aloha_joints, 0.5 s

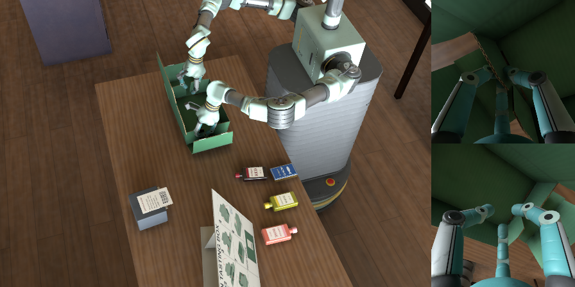R joints 107 15 -106 79 -107 94 -59, 586 -53 129, 14 0 -99, 4 -100 0, 32, tips 0 -24 147, 21 12 147, -20 12 147. L joints 103 28 -112 93 -120 79 -41, 604 141 58, 33 1 -95, 5 -100 0, 0, tips 0 7 146, 6 -5 145, -3 -5 145. Torso joints 246. Base. Camera 906 1322 1586, -18 -58 -80, -96 29 1
[1.793, 0.480, -1.951, 1.628, -2.102, 1.372, -0.718, 0.00, 0.000, 0.007, 0.146, 0.006, -0.005, 0.145, -0.003, -0.005, 0.145, 1.871, 0.255, -1.843, 1.372, -1.865, 1.639, -1.030, 0.22, 0.000, -0.024, 0.147, 0.021, 0.012, 0.147, -0.020, 0.012, 0.147, 0.246, 0.000, 0.000, 0.000]

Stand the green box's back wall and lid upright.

[1.781, 0.476, -1.955, 1.616, -2.094, 1.370, -0.726, 0.28, 0.000, -0.022, 0.124, -0.027, 0.015, 0.113, 0.027, 0.016, 0.113, 1.877, 0.256, -1.845, 1.360, -1.859, 1.648, -1.049, 0.22, 0.000, -0.024, 0.147, 0.021, 0.012, 0.147, -0.021, 0.012, 0.147, 0.246, 0.000, 0.000, 0.000]
